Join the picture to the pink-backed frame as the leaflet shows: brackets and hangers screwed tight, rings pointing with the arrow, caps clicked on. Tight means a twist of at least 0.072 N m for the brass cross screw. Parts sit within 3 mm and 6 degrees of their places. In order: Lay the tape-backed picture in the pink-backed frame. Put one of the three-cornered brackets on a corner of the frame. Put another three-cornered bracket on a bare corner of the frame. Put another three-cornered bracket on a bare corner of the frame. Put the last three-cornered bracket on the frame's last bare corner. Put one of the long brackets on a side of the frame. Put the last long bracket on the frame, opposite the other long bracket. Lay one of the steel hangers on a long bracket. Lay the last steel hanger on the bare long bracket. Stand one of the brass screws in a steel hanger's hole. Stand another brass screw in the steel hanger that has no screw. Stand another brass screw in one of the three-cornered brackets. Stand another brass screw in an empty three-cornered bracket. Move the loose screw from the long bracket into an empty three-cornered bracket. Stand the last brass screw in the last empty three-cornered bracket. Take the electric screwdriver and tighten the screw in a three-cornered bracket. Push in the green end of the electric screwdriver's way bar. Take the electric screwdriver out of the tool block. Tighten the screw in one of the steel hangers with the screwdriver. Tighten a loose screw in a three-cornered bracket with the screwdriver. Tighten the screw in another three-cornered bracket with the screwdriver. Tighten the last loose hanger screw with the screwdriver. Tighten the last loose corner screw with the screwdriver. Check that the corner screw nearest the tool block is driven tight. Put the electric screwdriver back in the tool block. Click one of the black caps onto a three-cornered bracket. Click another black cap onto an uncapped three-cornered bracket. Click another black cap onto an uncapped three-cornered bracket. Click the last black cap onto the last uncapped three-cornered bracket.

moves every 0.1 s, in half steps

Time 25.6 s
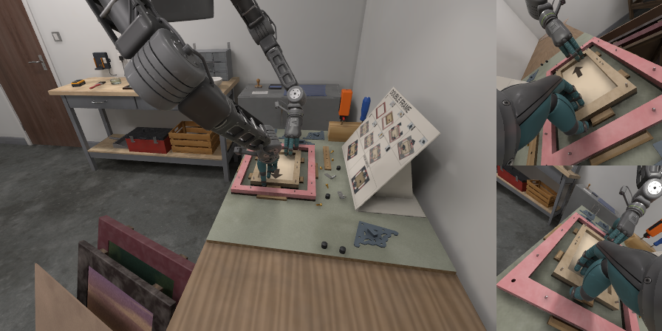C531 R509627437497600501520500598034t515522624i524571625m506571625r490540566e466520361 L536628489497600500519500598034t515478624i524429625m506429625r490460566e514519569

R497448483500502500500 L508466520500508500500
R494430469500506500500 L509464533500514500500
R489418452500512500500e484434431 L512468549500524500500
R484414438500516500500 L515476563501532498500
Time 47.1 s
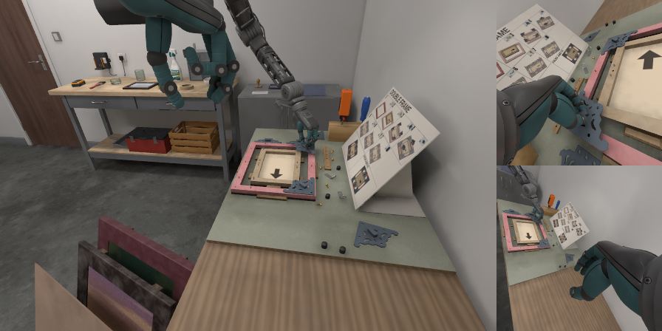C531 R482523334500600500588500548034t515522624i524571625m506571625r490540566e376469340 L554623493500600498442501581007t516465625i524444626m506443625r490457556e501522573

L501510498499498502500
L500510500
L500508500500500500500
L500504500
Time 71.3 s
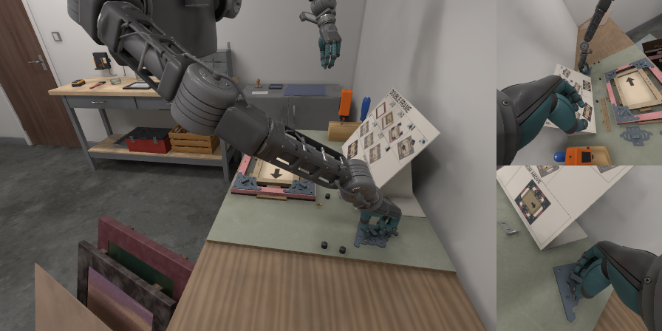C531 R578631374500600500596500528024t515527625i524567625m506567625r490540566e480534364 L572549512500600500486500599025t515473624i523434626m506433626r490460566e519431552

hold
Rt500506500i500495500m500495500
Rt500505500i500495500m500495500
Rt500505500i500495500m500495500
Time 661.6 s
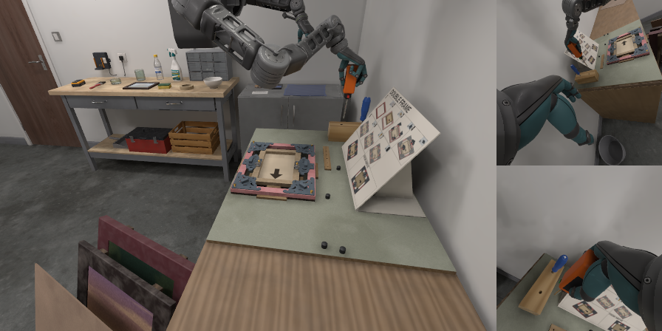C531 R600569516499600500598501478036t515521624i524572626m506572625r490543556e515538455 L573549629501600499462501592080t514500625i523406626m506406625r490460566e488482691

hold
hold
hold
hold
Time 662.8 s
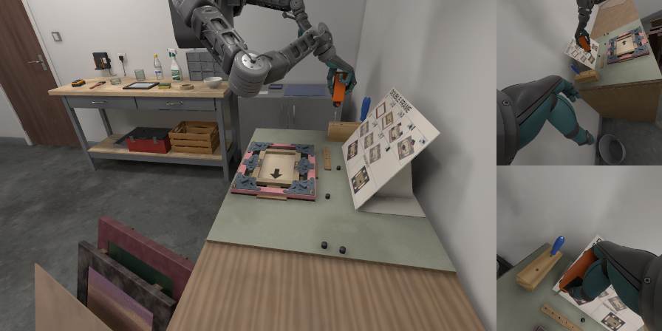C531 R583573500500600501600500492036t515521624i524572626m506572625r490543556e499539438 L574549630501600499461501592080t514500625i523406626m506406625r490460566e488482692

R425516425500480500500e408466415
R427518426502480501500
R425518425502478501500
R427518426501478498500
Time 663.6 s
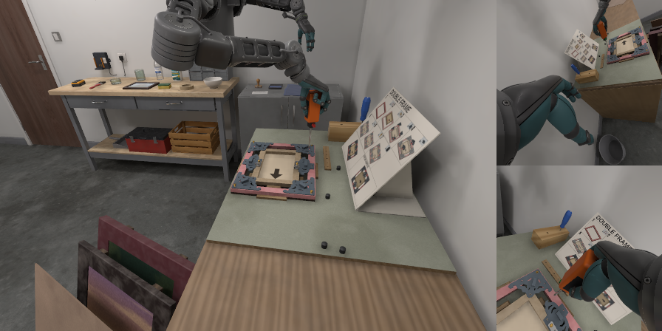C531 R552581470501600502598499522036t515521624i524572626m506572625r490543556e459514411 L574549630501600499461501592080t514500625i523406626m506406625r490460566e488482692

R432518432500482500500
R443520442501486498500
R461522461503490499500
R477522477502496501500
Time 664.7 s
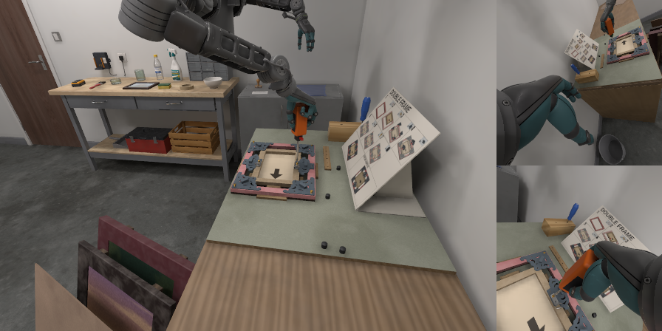C531 R541587459501600503595498530036t515521624i524572626m506572625r490543556e447498409 L574549630501600499461501592080t514500625i523406626m506406625r490460566e488482692

R501504498
R501506498
R502506501
R502506501
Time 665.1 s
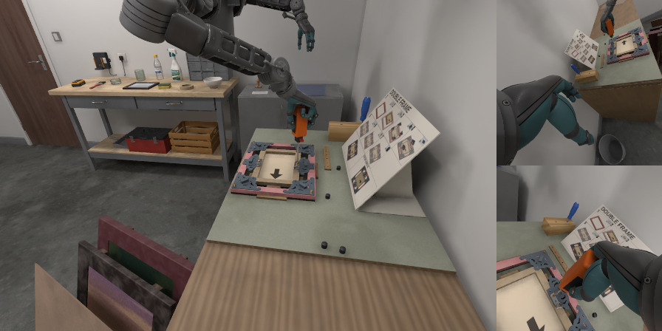C531 R541588458501600503595498530036t515521624i524572626m506572625r490543556e448498409 L574549630501600499461501592080t514500625i523406626m506406625r490460566e488482692

R500506500
R500506500
R500506500
R500498500
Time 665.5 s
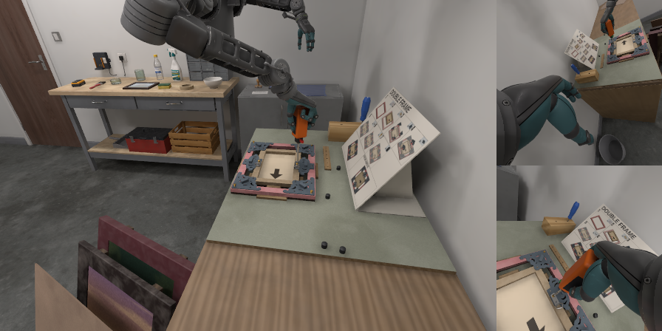C531 R541589459501600503595498530036t515521624i524572626m506572625r490543556e448499409 L574549630501600499461501592080t514500625i523406626m506406625r490460566e488482692

hold
hold
hold
hold
hold
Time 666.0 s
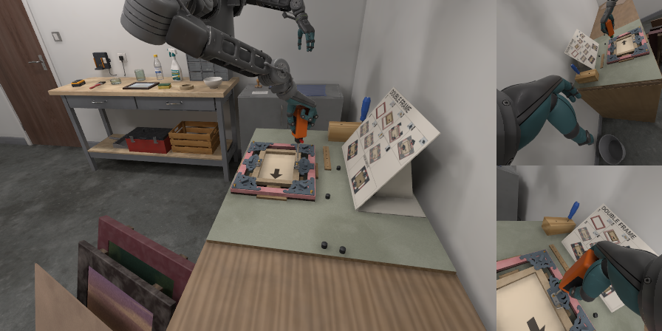C531 R541589459501600503595498530036t515521624i524572626m506572625r490543556e448499409 L574549630501600499461501592080t514500625i523406626m506406625r490460566e488482692

hold
R500502500
R500508500
R498512499
R497512498500502500500
hold
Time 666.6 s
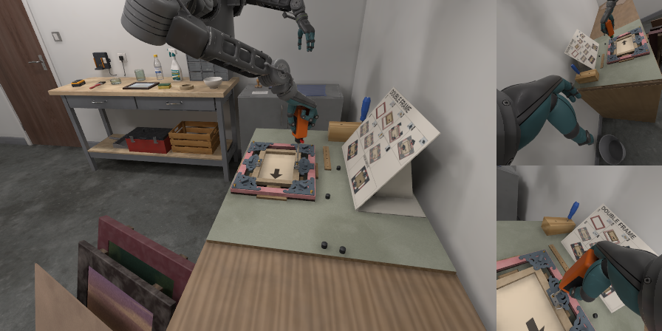C531 R541589458501600503595498530035t515521624i524571626m506572625r490543556e448499409 L574549630501600499461501592080t514500625i523406626m506406625r490460566e488482692

hold
R497510501
hold
R498510503499502502500
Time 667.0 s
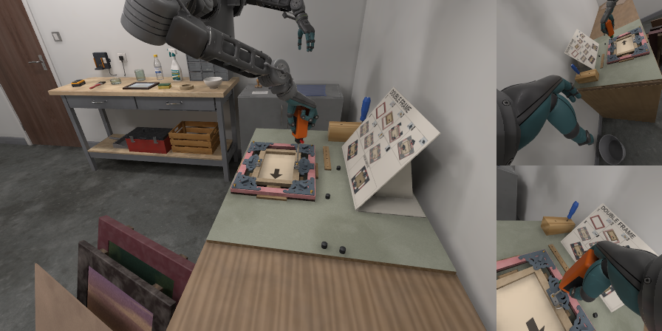C531 R541589458501600503595498530035t515521624i524571626m506572625r490543556e448500409 L574549630501600499461501592080t514500625i523406626m506406625r490460566e488482692

hold
R497508501500502500500
R496510499
hold
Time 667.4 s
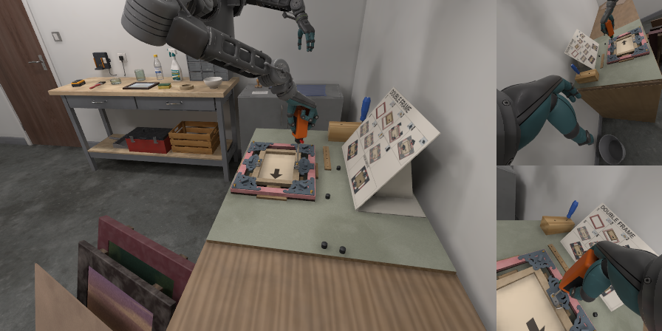C531 R541590458501600503596498529035t515521624i524571626m506572625r490543556e448500409 L574549630501600499461501592080t514500625i523406626m506406625r490460566e488482692

R498510499502502501500
hold
R496508499500502500500
hold
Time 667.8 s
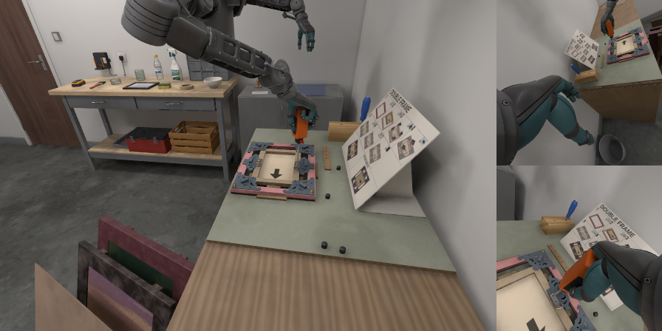C531 R541590458501600503596498528035t515521624i524571626m506572625r490543556e448500409 L574549630501600499461501592080t514500625i523406626m506406625r490460566e488482692

R497510501
R499510502499502502500
hold
hold
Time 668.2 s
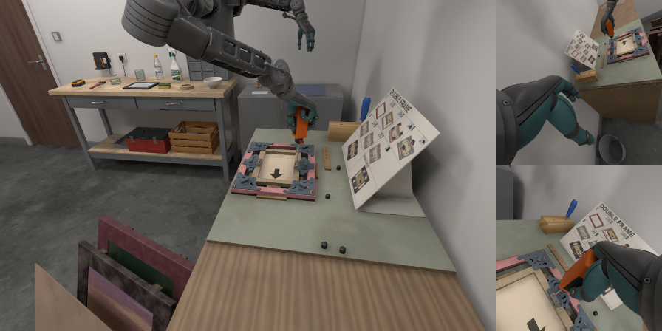C531 R541590458501600503596498527035t515521624i524571626m506572625r490543556e448500409 L574549630501600499461501592080t514500625i523406626m506406625r490460566e488482692

R497510501500502500500
hold
hold
R497510498502502501500
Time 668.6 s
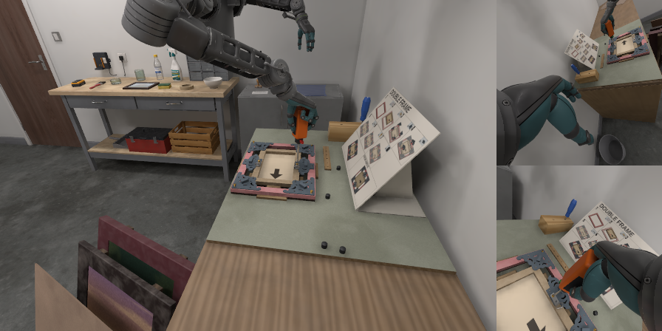C531 R541590458501600503596498526035t515521624i524571626m506572625r490543556e448500409 L574549630501600499461501592080t514500625i523406626m506406625r490460566e488482692

hold
hold
hold
R497510501500502500500
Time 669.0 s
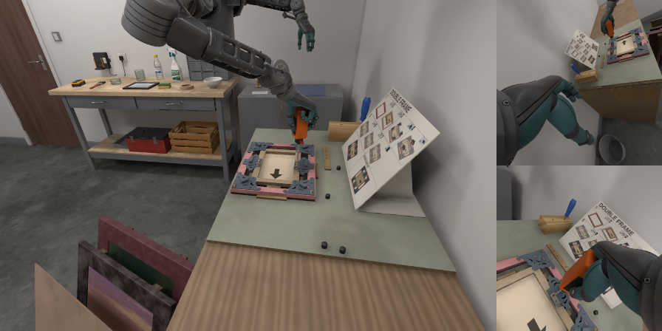C531 R541590458501600503597498526035t515521624i524571626m506572625r490543556e448500409 L574549630501600499461501592080t514500625i523406626m506406625r490460566e488482692

hold
Rt505534489m500482493
hold
R497510501500502500500
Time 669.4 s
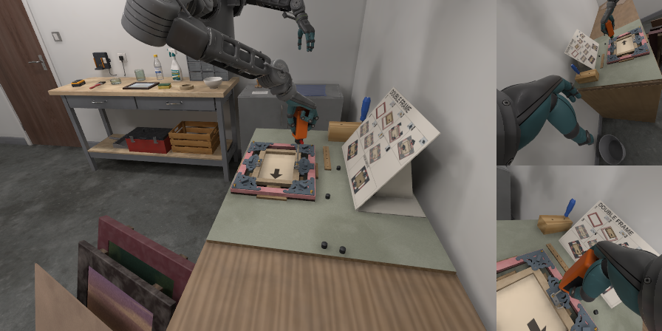C531 R541590458501600503597498525035t515521624i524571626m507571625r490543556e448500409 L574549630501600499461501592080t514500625i523406626m506406625r490460566e488482692

hold
hold
R498508503499502502500
hold
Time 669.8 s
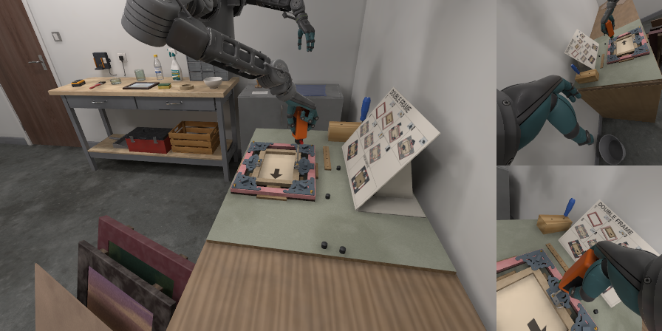C531 R541590458501600503597498524035t516521624i524571626m507571625r490543556e448500409 L574549630501600499461501592080t514500625i523406626m506406625r490460566e488482692

R497510501500502500500
hold
hold
hold
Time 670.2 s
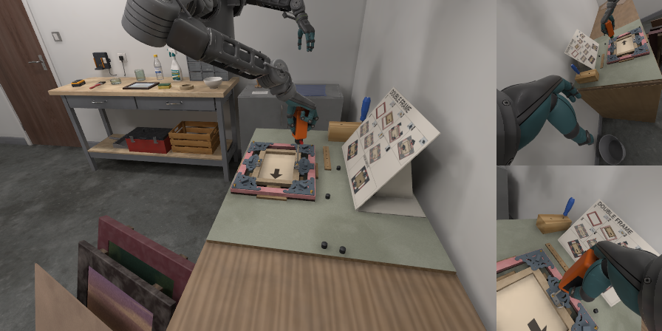C531 R541590458501600503597498523035t516521624i524571626m507571625r490543556e448500409 L574549630501600499461501592080t514500625i523406626m506406625r490460566e488482692

R497510501500502500500
hold
hold
hold
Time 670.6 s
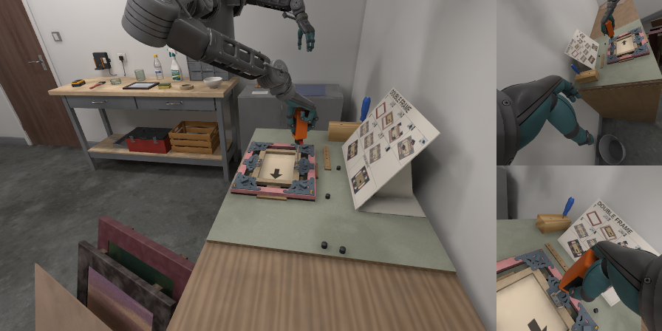C531 R541591458501600503597498523035t515521624i524571626m507571625r490543556e448500409 L574549630501600499461501592080t514500625i523406626m506406625r490460566e488482692

R498508499502502501500
R498510499
hold
R499510502499502502500
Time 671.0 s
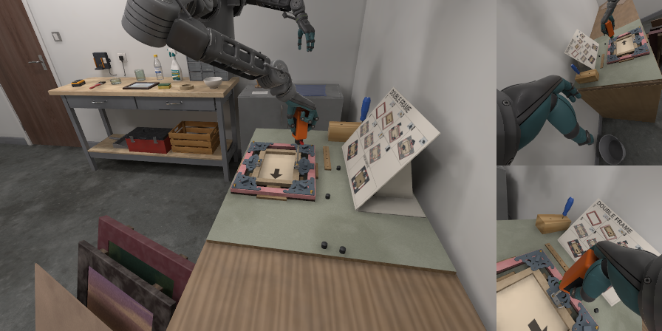C531 R541591458501600504597498522035t513521624i524571625m507572625r490543556e448500409 L574549630501600499461501592080t514500625i523406626m506406625r490460566e488482692

hold
hold
R500498500500500500500t509534489m498481493r500501500
hold
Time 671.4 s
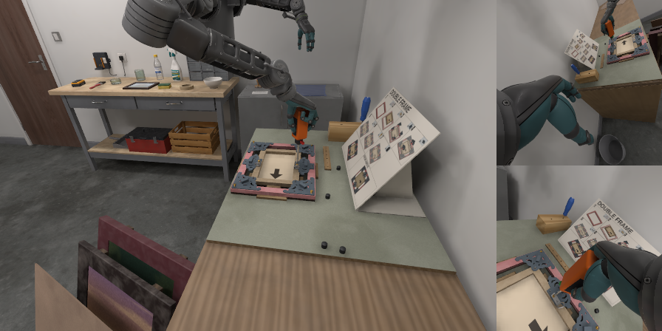C531 R541590458501600504597499523035t511521624i525570625m508573625r490543556e448500409 L574549630501600499461501592080t514500625i523406626m506406625r490460566e488482692

Rt512534489
hold
hold
R500500500
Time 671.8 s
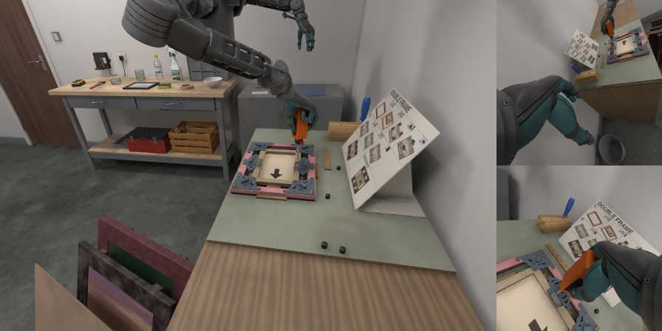C531 R541590458501600504597498523036t513520624i524570626m507572625r490544556e448500409 L574549630501600499461501592080t514500625i523406626m506406625r490460566e488482692

hold
hold
hold
hold
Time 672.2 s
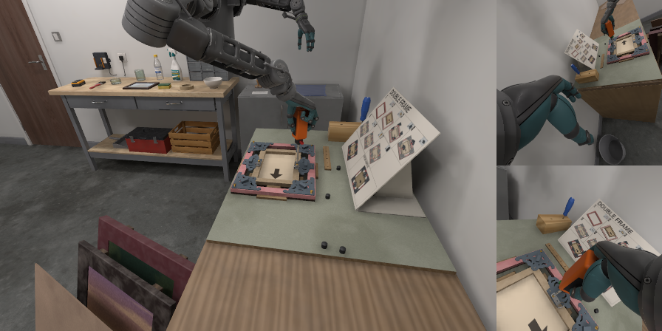C531 R541590458501600503597498523036t514520624i524571626m507572625r490544556e448500409 L574549630501600499461501592080t514500625i523406626m506406625r490460566e488482692

Rt510535488
R500500500500498500500
R502500501500488500500
R502500501500480500500
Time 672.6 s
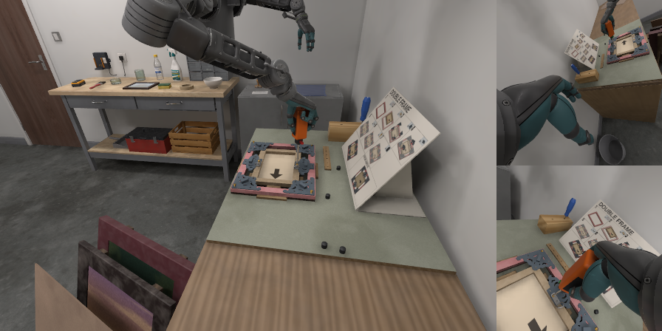C531 R541590458501600503596499527036t516520624i524571626m507571625r490544556e448500409 L574549630501600499461501592080t514500625i523406626m506406625r490460566e488482692

R501500503500476500500
R501500503500478500500
R503500499502486501500t503535488i497481494m499484493
hold
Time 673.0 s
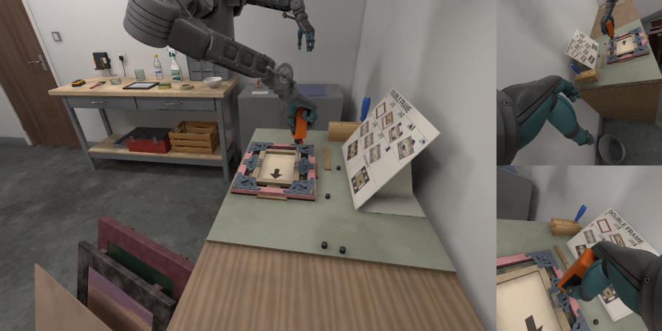C531 R542590459500600503591499541035t521520624i523571626m506569625r490544556e449501409 L574549630501600499461501592080t514500625i523406626m506406625r490460566e488482692

Rt500535489m499486494
hold
R500500500500500500500
R502500501500494500500t499535488
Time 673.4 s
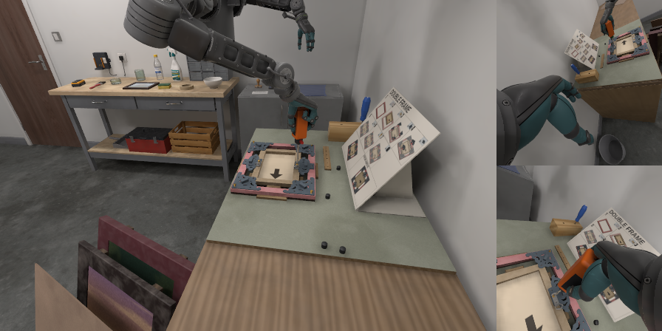C531 R542590459499600504591499542035t521520624i522571625m505569625r490544556e449501409 L574549630501600499461501592080t514500625i523406626m506406625r490460566e488482692

R502500501500490500500
Rt498535489i499481495
hold
hold
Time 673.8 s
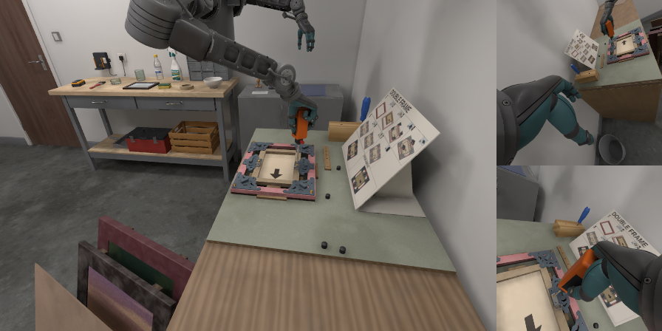C531 R542590459499600504589499545035t519520624i522571626m505570625r490544556e449501409 L574549630501600499461501592080t514500625i523406626m506406625r490460566e488482692

R500498500
R500496500t499535489
R501494498
R498492499499500497500
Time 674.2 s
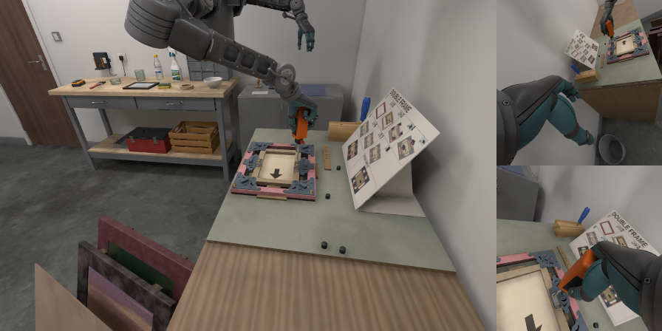C531 R542590459499600504589499545036t517520624i523571626m505570625r490544556e449501409 L574549630501600499461501592080t514500625i523406626m506406625r490460566e488482692

hold
hold
hold
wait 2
R500494500
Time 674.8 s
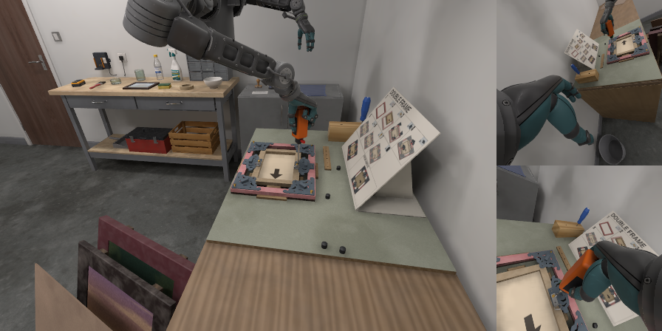C531 R541590459500600504589498545036t515520624i523571626m505571625r490544556e449500409 L574549630501600499461501592080t514500625i523406626m506406625r490460566e488482692

R500490500t501535489i499482495m501484494
R500484500
R501482498
R503480492
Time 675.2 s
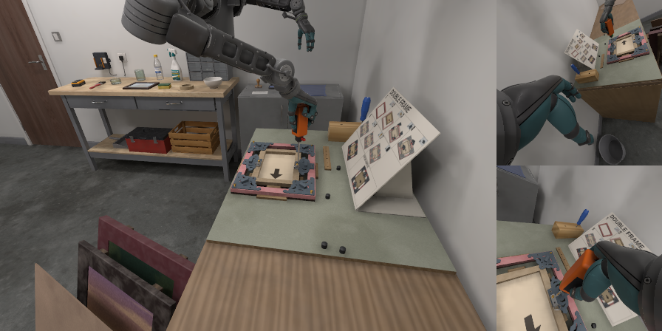C531 R541587459500600504589498545036t514520624i524571626m507571625r490544556e448499409 L574549630501600499461501592080t514500625i523406626m506406625r490460566e488482692

R503480481500502500500
R505482453500504500500
R506488427500508500500
R508492406500510500500
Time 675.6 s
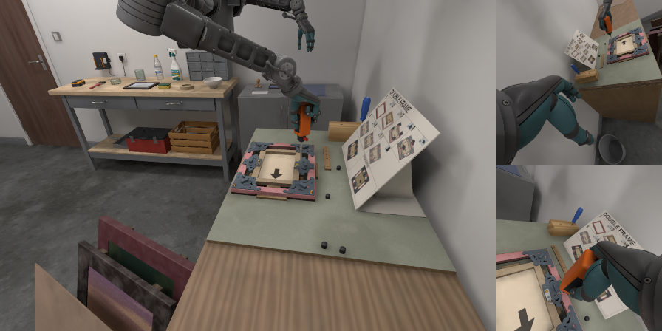C531 R542584450500600504591498542036t513520624i524571626m507571625r490544556e446494409 L574549630501600499461501592080t514500625i523406626m506406625r490460566e488482692

R509498397500512500500
R510500393500512500500t504535489
R509500395498512499500
R509502402498510499500
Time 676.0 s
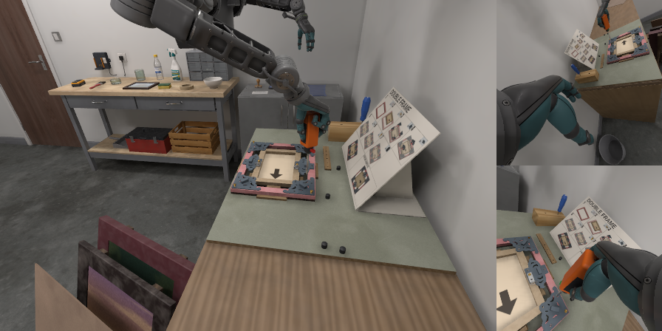C531 R544584428501600503594498535036t514520624i524571626m507571625r490544556e445491409 L574549630501600499461501592080t514500625i523406626m506406625r490460566e488482692

R508506414500510500500
R504512440
R501514467t505535489
R501510488497502501500
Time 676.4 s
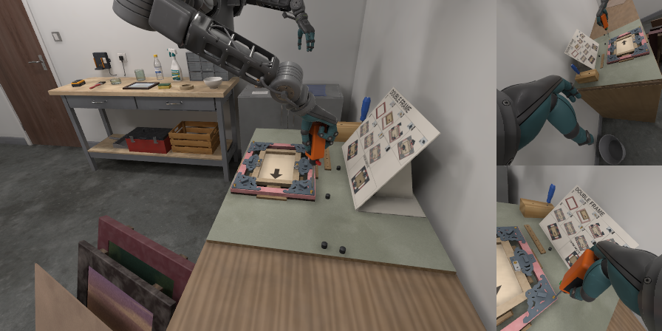C531 R545587415501600504595498531036t514520624i524571626m507571625r490544556e446493409 L574549630501600499461501592080t514500625i523406626m506406625r490460566e488482692

hold
hold
hold
hold
